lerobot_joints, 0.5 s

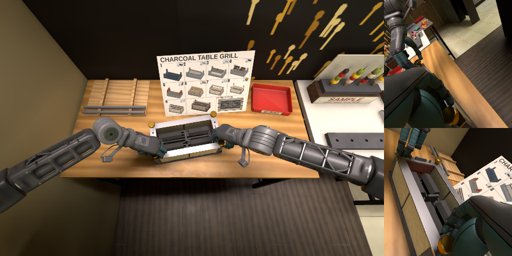R joints 60 53 -93 112 47 -36 23, 462 -117 130, 2 1 -100, 65 76 2, 33, tips 15 23 124, 24 70 125, 6 71 126, -10 40 66. L joints 39 55 -65 106 91 -55 -57, 409 155 131, -1 -2 -100, 4 100 -2, 32, tips 15 -24 124, 23 -70 125, 6 -70 125, -10 -41 65. Torso joints 723. Base. Head 1 66. Camera 219 1 824, 40 0 -91, 1 -100 0
{"right_j1.pos": 59.5, "right_j2.pos": 53.4, "right_j3.pos": -92.8, "right_j4.pos": 111.5, "right_j5.pos": 46.7, "right_j6.pos": -35.8, "right_j7.pos": 23.0, "right_grip.pos": 34, "right_thumb_x.pos": 14.6, "right_thumb_y.pos": 22.7, "right_thumb_z.pos": 124.2, "right_index_x.pos": 24.2, "right_index_y.pos": 70.1, "right_index_z.pos": 125.3, "right_middle_x.pos": 5.9, "right_middle_y.pos": 70.6, "right_middle_z.pos": 125.6, "right_ring_x.pos": -9.9, "right_ring_y.pos": 40.2, "right_ring_z.pos": 65.7, "left_j1.pos": 38.9, "left_j2.pos": 55.3, "left_j3.pos": -65.3, "left_j4.pos": 106.5, "left_j5.pos": 90.7, "left_j6.pos": -55.3, "left_j7.pos": -57.4, "left_grip.pos": 33, "left_thumb_x.pos": 15.4, "left_thumb_y.pos": -23.6, "left_thumb_z.pos": 124.2, "left_index_x.pos": 23.3, "left_index_y.pos": -70.3, "left_index_z.pos": 125.0, "left_middle_x.pos": 6.5, "left_middle_y.pos": -70.2, "left_middle_z.pos": 125.2, "left_ring_x.pos": -10.3, "left_ring_y.pos": -40.7, "left_ring_z.pos": 65.4, "t1.pos": 723.4, "forward.pos": 0.0, "left.pos": 0.0, "turn_left.pos": 0.0, "pan.pos": 0.6, "tilt.pos": 66.1}

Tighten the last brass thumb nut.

{"right_j1.pos": 68.5, "right_j2.pos": 49.7, "right_j3.pos": -99.6, "right_j4.pos": 100.3, "right_j5.pos": 97.3, "right_j6.pos": -35.3, "right_j7.pos": -43.3, "right_grip.pos": 34, "right_thumb_x.pos": 14.8, "right_thumb_y.pos": 22.2, "right_thumb_z.pos": 124.2, "right_index_x.pos": 24.2, "right_index_y.pos": 70.2, "right_index_z.pos": 125.2, "right_middle_x.pos": 6.0, "right_middle_y.pos": 70.5, "right_middle_z.pos": 125.6, "right_ring_x.pos": -9.9, "right_ring_y.pos": 40.7, "right_ring_z.pos": 65.3, "left_j1.pos": 24.5, "left_j2.pos": 58.9, "left_j3.pos": -55.6, "left_j4.pos": 117.7, "left_j5.pos": 60.5, "left_j6.pos": -44.0, "left_j7.pos": -13.0, "left_grip.pos": 33, "left_thumb_x.pos": 15.6, "left_thumb_y.pos": -23.5, "left_thumb_z.pos": 124.3, "left_index_x.pos": 23.3, "left_index_y.pos": -70.5, "left_index_z.pos": 125.0, "left_middle_x.pos": 6.5, "left_middle_y.pos": -70.3, "left_middle_z.pos": 125.3, "left_ring_x.pos": -10.4, "left_ring_y.pos": -40.6, "left_ring_z.pos": 65.8, "t1.pos": 724.0, "forward.pos": 0.1, "left.pos": 0.0, "turn_left.pos": 0.0, "pan.pos": 0.7, "tilt.pos": 66.1}
